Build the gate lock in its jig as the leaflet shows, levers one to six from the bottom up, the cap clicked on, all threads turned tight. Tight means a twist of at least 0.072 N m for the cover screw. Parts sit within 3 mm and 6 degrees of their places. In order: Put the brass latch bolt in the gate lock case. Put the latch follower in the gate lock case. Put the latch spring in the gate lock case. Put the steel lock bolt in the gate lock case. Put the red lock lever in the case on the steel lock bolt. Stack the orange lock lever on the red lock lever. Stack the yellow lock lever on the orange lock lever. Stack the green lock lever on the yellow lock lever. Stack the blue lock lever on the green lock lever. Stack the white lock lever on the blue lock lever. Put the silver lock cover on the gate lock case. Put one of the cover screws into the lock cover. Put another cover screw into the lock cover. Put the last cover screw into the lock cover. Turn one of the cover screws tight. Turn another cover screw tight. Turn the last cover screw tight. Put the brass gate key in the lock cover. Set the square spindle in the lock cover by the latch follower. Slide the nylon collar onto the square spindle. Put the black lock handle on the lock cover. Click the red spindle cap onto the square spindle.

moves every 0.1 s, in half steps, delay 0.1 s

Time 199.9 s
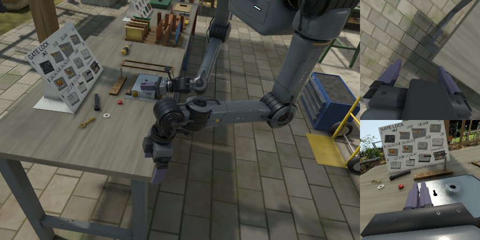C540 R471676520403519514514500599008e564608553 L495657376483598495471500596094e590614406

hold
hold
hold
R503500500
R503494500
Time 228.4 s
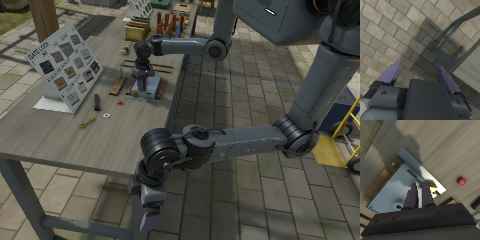C540 R473681519500600501439500421014e553604498 L491648336483598495470500596094e586605367

R501500502499392498500
R500500500499392498500
R499500498500392500500
R500500500500392500500
R501500502499392498500
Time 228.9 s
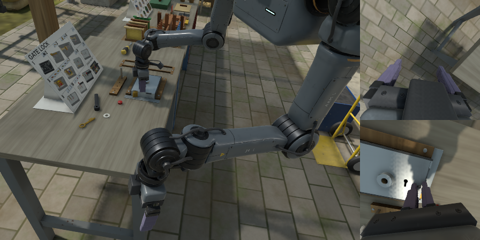C540 R473681519500600501538501408014e550599515 L491648336483598495470500596094e586605367

R500500500499392498500
R500500500500392500500
R500500500498392501500
R500500500498392501500
R500498500500392500500e475466541
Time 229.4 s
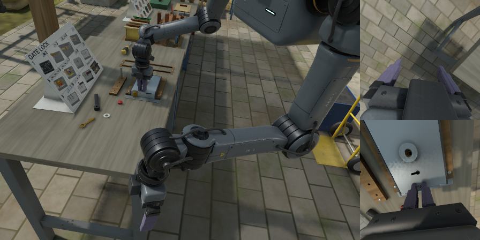C540 R473681519500600500599500486014e544589533 L491648336483598495470500596094e586605367

R500498500500392500500
R497500500500390500500
R498500501500390500500e473468529
R500498500500392500500
R502500499500392500500
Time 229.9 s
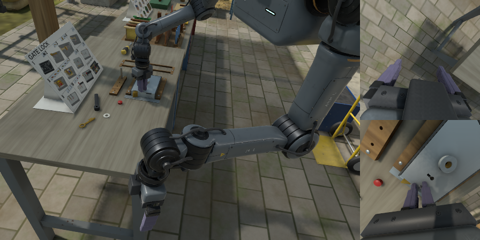C540 R473681520500600501561500579014e537579543 L491648336483598495470500596094e586605367

R500500500500392500500
R498500501499398498500e476474515
R500500500499436498500
hold
hold
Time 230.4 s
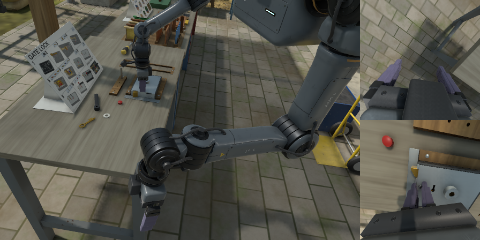C540 R473681520500600500477500597014e530572548 L491648336483598495470500596094e586605367

R500500500500500500486
hold
hold
hold
hold
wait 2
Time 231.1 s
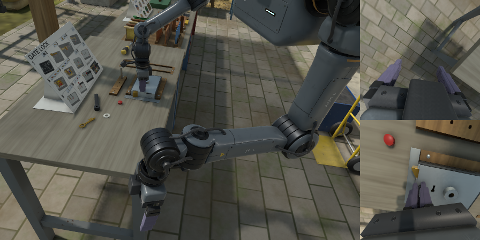C540 R473681520500600500476500597008e530572548 L491648336483598495470500596094e586605367

hold
R500500497498546501500
R500500497498592501500
R500500497500608500500e530532479
R500500497500610500500
R500500497500610500500
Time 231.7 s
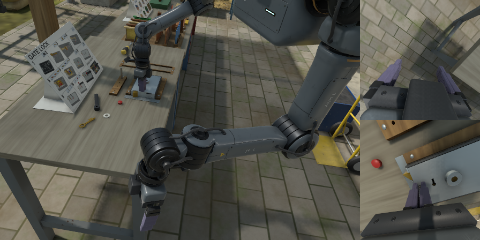C540 R473681520500600501540500592008e534576546 L491648336483598495470500596094e586605367

R500500497497610500500
R500500497497610500500e529538464
R500500497500610500500
R500500497500612500500
R500500497497610500500
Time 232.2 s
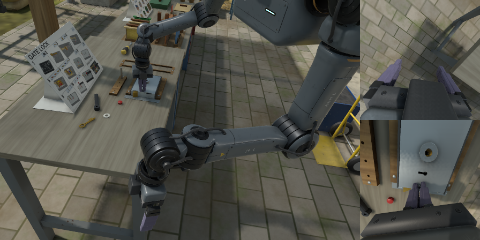C540 R473681520500600501599500511008e542586537 L491648336483598495470500596094e586605367

R500500497497610500500e525538446
R500500497500610500500
R500500497500610500500
R500500497497610500500
R500500497497610500500e515534426
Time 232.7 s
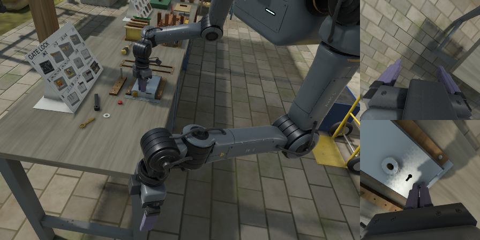C540 R473681520500600501560501420008e548595523 L491648336483598495470500596094e586605367

R500500497499610498500
R500500497500610500500
R500500497498610501500
R500500497497610500500
R500500497497610500500
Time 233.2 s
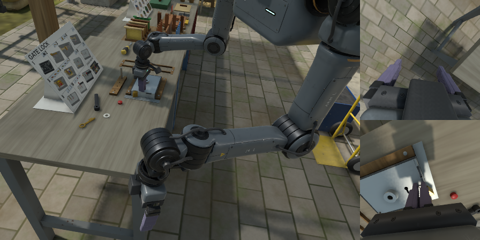C540 R473681520500600501461500408008e552602505 L491648336483598495470500596094e586605367

R500500497498610501500
R500500497498610501500
R500500497497610500500
R500500497497610500500
R500500497499612498500
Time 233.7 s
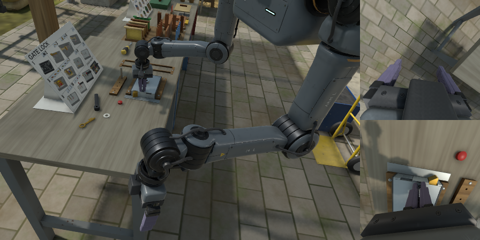C540 R473681520500600500401500487008e554605491 L491648336483598495470500596094e586605367

R500500497500612500500
R500500497498610501500
R500500497498610501500
R500500497498610501500e490500482
R500500497500610500500
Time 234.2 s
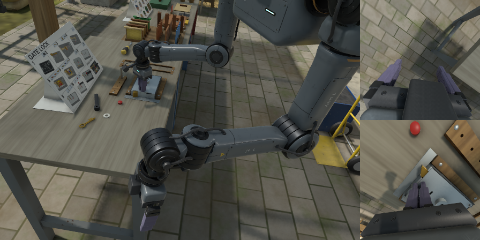C540 R473681520500600500440500580008e553605483 L491648336483598495470500596094e586605367

R499500498500610500500
R499500498498610501500
R499500498498610501500
R499500498500602500510
R499500498500564500506
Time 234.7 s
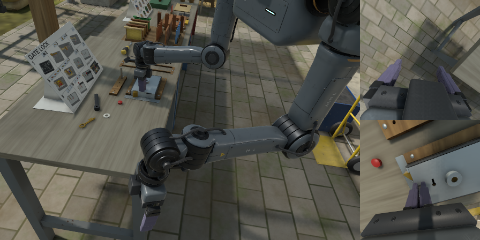C540 R473681520500600500538500592008e548605478 L491648336483598495470500596094e586605367

R499498498498522501500
hold
R500500500500492500500
R498500501500454500500
R500500500500412500500
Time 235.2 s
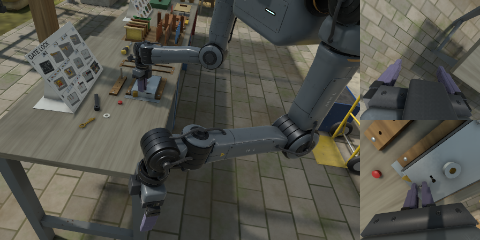C540 R473681519500600500549500587014e546604476 L491648336483598495470500596094e586605367

R501500502500394500500
R500500500500390500500
R500500500500390500500
R500500500500392500500
R500500500498392501500
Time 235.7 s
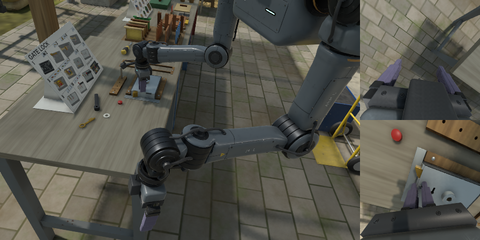C540 R473681519500600501451500587014e552605481 L491648336483598495470500596094e586605367

R500500500498392501500e510500521
R500500500500392500500
R500500500500392500500
R499500498499392498500
R500500500500392500500
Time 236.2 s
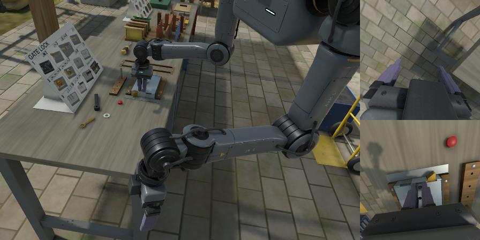C540 R473681519500600500400500502014e554605487 L491648336483598495470500596094e586605367

R500500500498392501500
R500500500499392498500e490496540
R497500500500392500500
R498498501500392500500
R503500500499392498500
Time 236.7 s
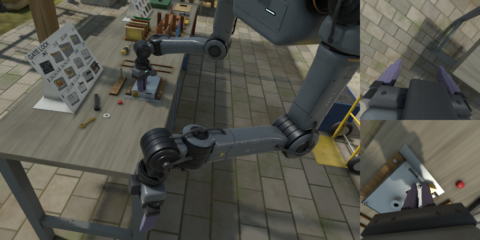C540 R473681520500600501448500415014e553604498 L491648336483598495470500596094e586605367

R502500499499392498500
R500500500500392500500
R500500500500392500500
R501500502499392498500
R500500500499392498500
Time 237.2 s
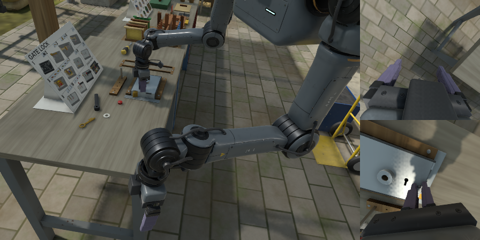C540 R473681519500600501547501412014e550599515 L491648336483598495470500596094e586605367

R498500501500392500500
R500500500498392501500
R500500500497392500500
R500500500500392500500
R498498501500392500500e477466541
